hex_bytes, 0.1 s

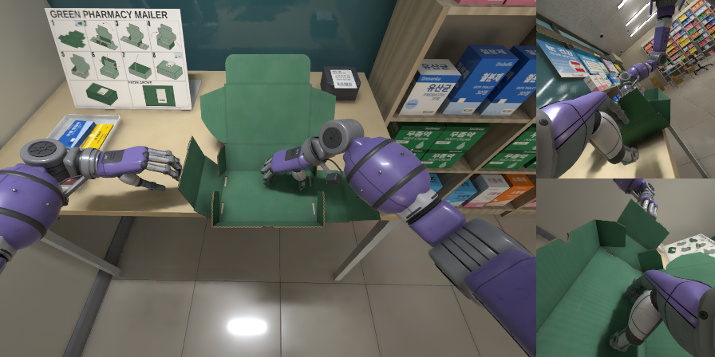R 44 529 365, 1 100 5, -98 0 21, 69, tips 16 4 124, 21 90 125, 4 87 125, -13 89 122. L -237 457 324, 58 81 10, -80 59 -14, 47, tips 15 -16 125, 21 -78 125, 4 -78 126, -12 -79 122. Base. Head 0 54. Camera 545, 0 81 59, 100 0 0

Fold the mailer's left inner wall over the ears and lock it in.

8227F46A98008008006AE7FD7DF7FE7FE8147FE80080080080080080081278970D7657F07CD6218008168008007ED8008007ED8008007ED800800800800800800
